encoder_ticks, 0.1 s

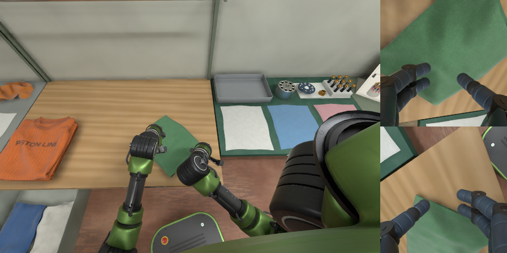R joints -36 -21 138 -54 -95 -119, 355 -179 909, 20 -18 -96, -72 64 -27, 37, tips 0 -28 146, 12 26 147, -12 27 147. L joints -32 0 118 -9 -64 -161, 496 -34 909, 20 -20 -96, 93 -25 25, 37, tips 0 28 146, 12 -26 147, -12 -26 147. Torso joints 608. Base. Head -20 56. Camera 97 -26 1602, 52 -19 -83, -34 -94 0
1642,1804,3615,1431,962,698,37,0,-28,146,12,26,147,-12,27,147,1682,2052,3392,1949,1318,213,37,0,28,146,12,-26,147,-12,-26,147,608,0,0,2048,1820,2686

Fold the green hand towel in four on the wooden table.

1641,1805,3615,1431,961,698,37,0,-28,146,12,27,147,-12,27,147,1682,2052,3391,1950,1318,212,37,0,28,146,12,-26,147,-12,-26,147,608,-10,-54,2087,1821,2685
